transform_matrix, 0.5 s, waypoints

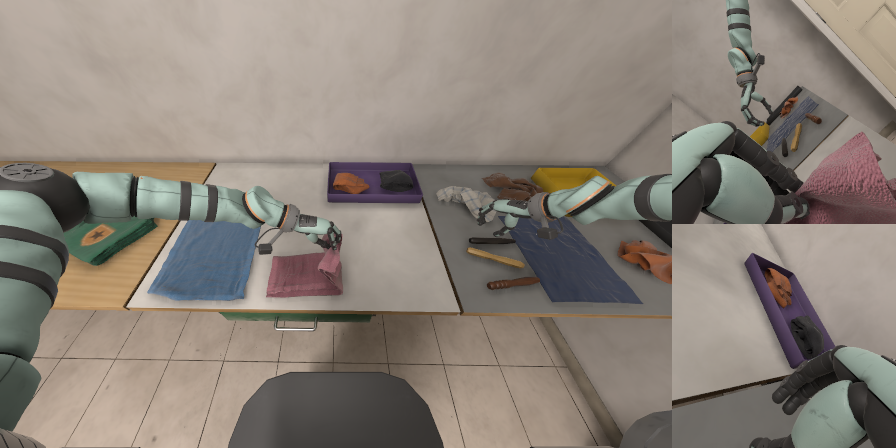R 498 -415 976, 3 1 -100, 86 51 3, 32, tips 13 17 104, 17 61 105, 3 62 105. L 439 10 977, 0 -39 -92, -2 92 -39, 2, tips 12 -31 104, 18 -44 106, 3 -46 107. Base. Head 0 45. Camera 107 -1 1437, 66 0 -75, 0 -100 0
right matrix: -0.514 0.857 0.030 0.498 0.858 0.514 0.014 -0.415 -0.003 0.033 -0.999 0.976; gripper: 0.032; thumb: 0.013 0.017 0.104; index: 0.017 0.061 0.105; middle: 0.003 0.062 0.105
left matrix: -1.000 -0.016 0.002 0.439 -0.015 0.920 -0.393 0.010 0.005 -0.393 -0.920 0.977; gripper: 0.002; thumb: 0.012 -0.031 0.104; index: 0.018 -0.044 0.106; middle: 0.003 -0.046 0.107
base: 0.000 0.000 0.000
head: -0.001 0.787

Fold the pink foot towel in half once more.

right matrix: -0.514 0.857 0.030 0.498 0.858 0.514 0.015 -0.416 -0.003 0.034 -0.999 0.976; index: 0.017 0.062 0.105; middle: 0.004 0.062 0.105
left matrix: -1.000 -0.013 0.004 0.440 -0.014 0.960 -0.280 -0.050 0.000 -0.280 -0.960 0.968; gripper: 0.000; thumb: 0.018 -0.071 0.079; index: 0.014 -0.013 0.087; middle: 0.005 -0.030 0.097
head: -0.002 0.788
